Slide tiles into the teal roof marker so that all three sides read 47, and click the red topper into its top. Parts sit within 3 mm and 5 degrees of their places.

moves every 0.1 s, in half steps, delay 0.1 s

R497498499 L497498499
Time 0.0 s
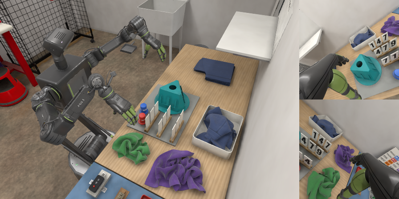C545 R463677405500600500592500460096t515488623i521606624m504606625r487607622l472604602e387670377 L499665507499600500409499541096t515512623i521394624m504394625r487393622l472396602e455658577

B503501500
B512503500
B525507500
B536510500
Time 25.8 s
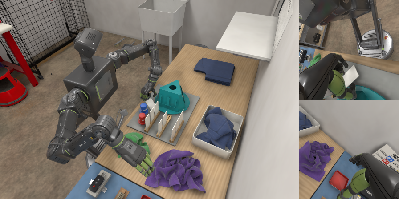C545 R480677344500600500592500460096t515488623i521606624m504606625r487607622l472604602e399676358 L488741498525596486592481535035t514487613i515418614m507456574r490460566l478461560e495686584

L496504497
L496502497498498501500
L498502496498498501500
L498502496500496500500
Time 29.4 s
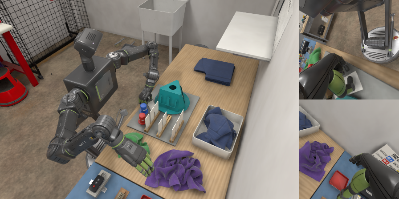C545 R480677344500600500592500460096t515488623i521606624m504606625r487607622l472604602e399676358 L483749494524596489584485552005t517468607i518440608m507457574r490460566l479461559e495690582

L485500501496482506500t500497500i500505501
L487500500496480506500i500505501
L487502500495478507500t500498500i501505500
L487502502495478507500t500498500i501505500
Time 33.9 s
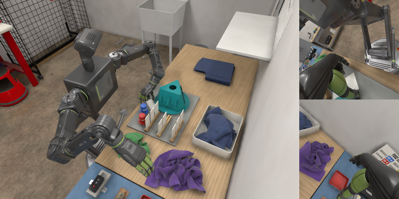C545 R481677344500600500592500460096t515488623i521606624m504606625r487607622l472604602e399676358 L482746497506599484589502545056t513503624i515407626m507456574r490460566l479461560e493690586

L479502495501488502500t502494501
L479500493503488501500
L481500494503488501500t504491501
L484500495501490502500t504492501
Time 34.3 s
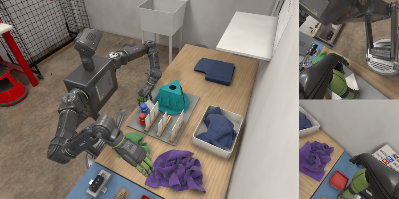C545 R480677344500600500592500460096t515488623i521606624m504606625r487607622l472604602e399676358 L479746496507599487585501553055t513502624i515407626m507456574r490460566l479461560e493690586

L491494500t504492501
L500488504t503493500i500503498
L506490504501498502500t500495496i499509489
L510496502t498496492i499506493
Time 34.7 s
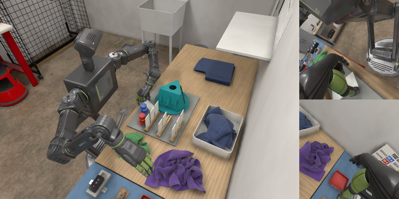C545 R480677344500600500592500460096t515488623i521606624m504606625r487607622l472604602e399676358 L479744496506599488583502555044t517493624i515412623m507456574r490460566l479461560e493690586

L512502501502496499500i500504493
L512504501502496499500t499499494i500501497
L512502501502496499500t500499500i500503499
L509502500502498499500t501494499i501506498m500500498r500500498l500500498
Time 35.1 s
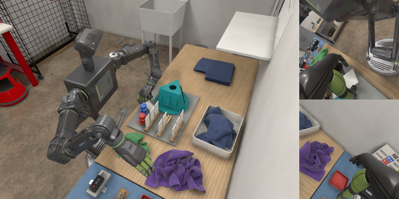C545 R480677344500600500592500460096t515488623i521606624m504606625r487607622l472604602e399676358 L481745496507599489582501558039t515491616i515417616m507456574r490460566l479461560e493690586

L505500502t500499498i500500499m499500500r500501500l500499500
Lr500500501l500500501
Lm500500501r500500501l500500501
hold
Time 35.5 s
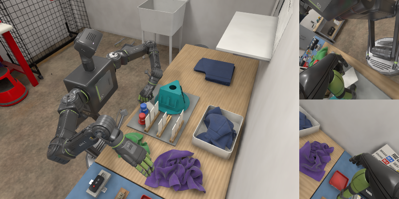C545 R480677344500600500592500460096t515488623i521606624m504606625r487607622l472604602e399676358 L482746496507599490582500558038t515490614i515417615m506456574r490460566l479461560e493690585

hold
L497502499497500499500
L497508499496502496500
L497512499496504496500
L497512499494502496500
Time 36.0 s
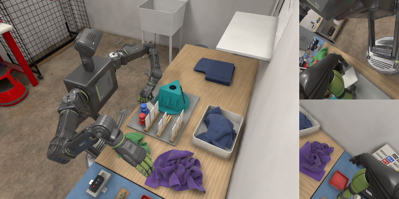C545 R480677344500600500592500460096t515488623i521606624m504606625r487607622l472604602e399676358 L482747495509599487582500557038t515490614i515417615m506456574r490460566l479461560e493691586

L500512500
L501510502t501496495i501505493
L501512502t501495493
L500512500t501494494
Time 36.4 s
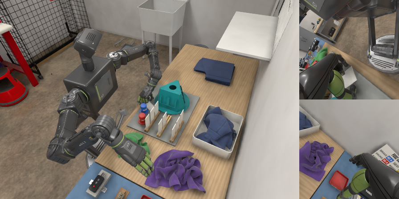C545 R480677344500600500592500460096t515488623i521606624m504606625r487607622l472604602e399676358 L482749495510598485582500557033t515487610i516421609m506456574r490460566l479461560e492691586

L499508498t501496496i500504498
L498504501t501495498i500505500
L499504503t501495499
L501506502t501495500i501504501
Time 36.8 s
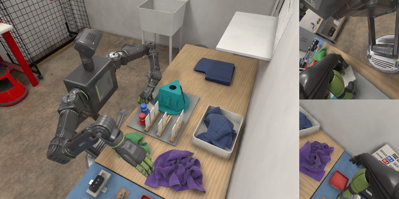C545 R480677344500600500592500460096t515488623i521606624m504606625r487607622l472604602e399676358 L482750494510598485582501557027t516482606i516424607m506456574r490460566l479461560e493692586

L502508504t500499500i500501500
L504508503t500496499i500504500m500500498r500500498l500500498
Lm500500497r500500497
L501508502l501500497
Lm500500497r500500497
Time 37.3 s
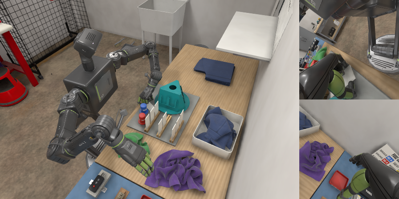C545 R480677344500600500592500460096t515488623i521606624m504606625r487607622l472604602e399676358 L482750494509598485582501557027t516482606i516424606m506456571r490460564l479461558e493692586

hold
Lt500495499i500505500m500500497r500499498l500499498
Li501506500m500500497r500499498
hold
Lt500493499i501507500m500500497r500500497l500499498
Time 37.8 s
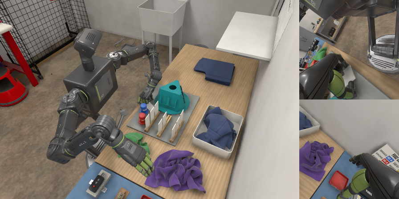C545 R480677344500600500592500460096t515488623i521606624m504606625r487607622l472604602e399676358 L482750494509598485582501557027t516482606i516424606m506456567r490459560l479460555e493692586

Li501508499m500500497
hold
Lt500492498m500499498r499499498l500499498
L501500502
L499494503
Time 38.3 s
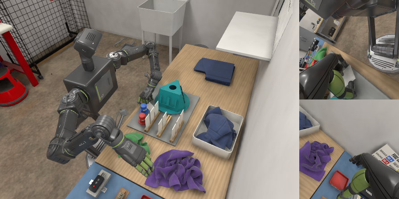C545 R480677344500600500592500460096t515488623i521606624m504606625r487607622l472604602e399676358 L482750494510598485582501557027t516481607i516424607m506455564r490458557l478458552e493692586

L496486502m500500499r500499499l500500499
L492478502
L492470502
L495462503
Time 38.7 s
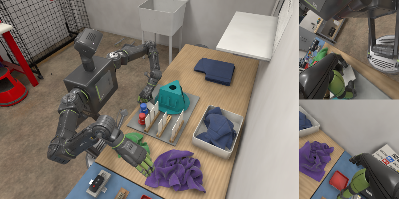C545 R481677344500600500592500460096t515488623i521606624m504606625r487607622l472604602e399676358 L481746495510598485582500557027t516481607i516423607m506455563r490458557l478458551e493691586

L496458502
L496456502
L498456501e502480499
L496456502e502476499
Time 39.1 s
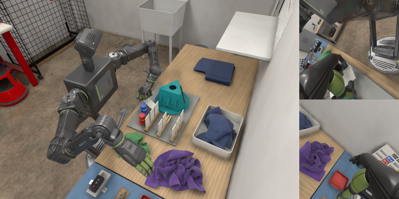C545 R481677344500600500592500460096t515488623i521606624m504606625r487607622l472604602e399676358 L481737495510598486582500557027t516481607i516423607m506455563r490458557l478458551e492687587

L496458502e502480499
L496458502e502488499
L498460501
L498466501
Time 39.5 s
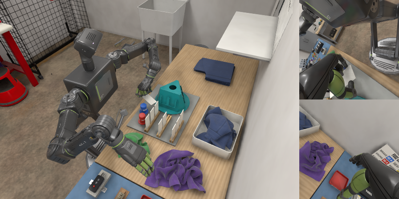C545 R480677344500600500592500460096t515488623i521606624m504606625r487607622l472604602e399676358 L481729495510598486582500557027t516481607i516423607m506455563r490458557l478458551e493684586

L498480501
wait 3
Rr500499500
Ri501500500m501500500r500480501l501492504
Ri502500500m502500500r501448487l503463506
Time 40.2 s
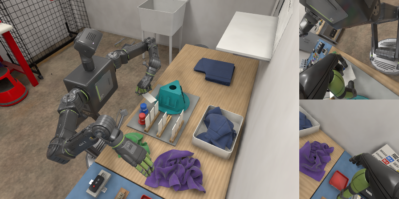C545 R480677344500600500592500460096t515488623i521606624m504606625r487606622l472604602e399676358 L481726495510598486582500557027t516481607i516423607m506455563r490458557l478458551e493683586

Rr502436457l507439486
Ri502500500r502456447l507444457
Rr502484459l505472452
Rr501498485l501495470
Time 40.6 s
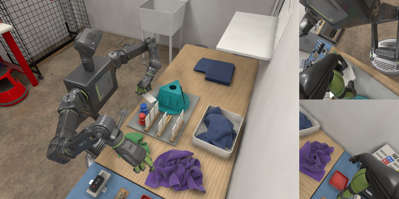C545 R480677344500600500592500460096t515488623i524605624m506606625r490540572l480538570e399676358 L481726495510598486582500557027t516481607i516423607m506455563r490458557l478458551e493683586

Rr500500498l500501493 Li501510497r500499499
R498496505t500505501i500493501m500494500r500500497l500500497 L498496501
R499494516500492496500t500512501i500485501m500488500 L501486493495504498500
R501492533501482488500t500512501i500486501m500488500 L502472481488510499500
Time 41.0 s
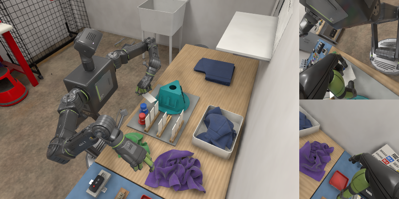C545 R481677345501600500592500461096t515490624i524601625m506603625r490540568l479539561e399676358 L481726494510598485583500556027t516481607i516423607m506455563r490457556l478458551e493683586

R505490558503468479500t500513500i500489500m500488500 L503456467481516498500
R508486579506454472500t500512500i500489500m500488500 L506444454477522498500
R510486591511446468500t500513500i500489500m500488500 L510436448475524499500
R511486597514442466500t500513500i500489500m500488500 L510436448473524500500
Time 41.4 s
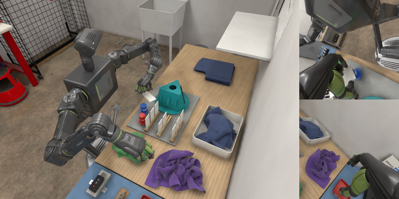C545 R483675358516599505598485486065t515507624i524585626m506587625r490540566l479539559e393681357 L482716486508595470589506545027t516481607i516423607m506455563r490457556l478458551e497682579

R511486597518440469500t500512500i500488500m501488500 L510436448472522503500e524496459
R514486598520438470500t500510500i500488500m501488500 L510436448473522505500e524492454
R517486599525438469500t500509500i500494500m500488500e519530502 L511436447473522505500
R517486597527438473500t500508500i500494500m500495500 L511438447473520505500
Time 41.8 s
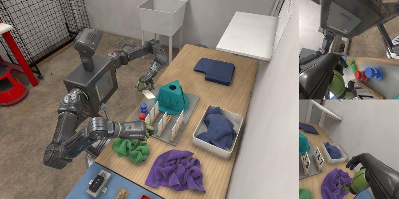C545 R486672380531591528589462525037t515520624i524570626m507573625r490540566l479539559e394687357 L485702473499588452595516527027t516481607i516423607m506455563r490457556l478458551e503681570

R517484597529436477500t500503500m500496500 L510438448474518506500
R519488596529436478500t500503500m500498500 L509444451475518508500
R519488596531436482500t501508498i499495498m500494498r500500499 L508454462479514506500
R519488596530436485500t500502500i500500499m500499500 L505468475487510505500
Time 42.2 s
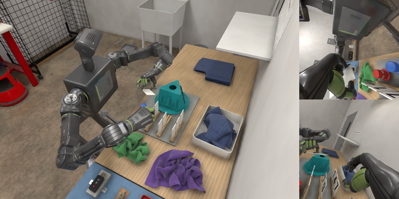C545 R490669401525576560563440550026t515526624i524566626m506567625r490540566l479539559e409696361 L487690461487577437597524510027t516481607i516424607m506455563r490457556l478458551e507682558

R519490596530438489500i500501500 L502482490
R518494594529440492500
R513500588528446493500e589526560 L497498504497500499500
R507506580524454495500e576528562
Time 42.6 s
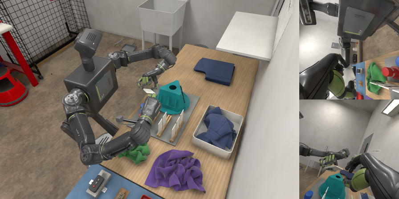C545 R493667421497559581532424557024t515528624i524566625m507566625r490540566l479539559e431702373 L487686459485574435596526506027t516481607i516424607m506455563r490457556l478458551e508682556

R502510562517468498500e557532556 L496498502500500500500
R498512541509480500500
R497506520504490500500 L497498499
hold
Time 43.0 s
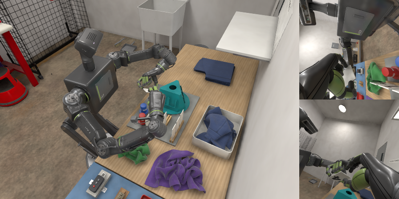C545 R493669433480550584519418554024t515528624i524567625m507566625r490540566l479539559e439707381 L487686459484574434596526506027t516481607i516424607m506455563r490457556l478458551e508682556

hold
hold
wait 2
R496500500
R495500498
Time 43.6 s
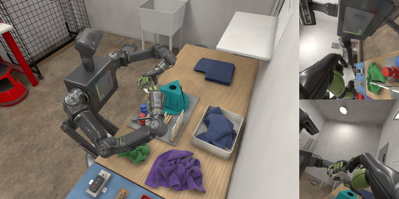C545 R493669433480550584518417553024t515528624i524567625m507566625r490540566l479539559e439707381 L487686459484574434596526506027t516481607i516424607m506455563r490457556l478458551e508682556

hold
hold
hold
R504496507500496500500
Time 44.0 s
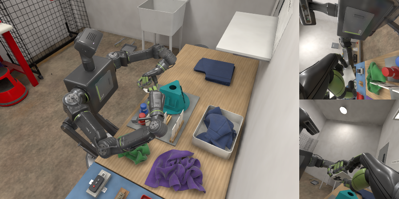C545 R493669433480550584518417553024t515528624i524567625m507566625r490540566l479539559e439708381 L487686459484574434596526506027t516481607i516424607m506455563r490457556l478458551e508682556

R508494516500494500500
R505500524500494500500
R501506529500496500500
R496510527
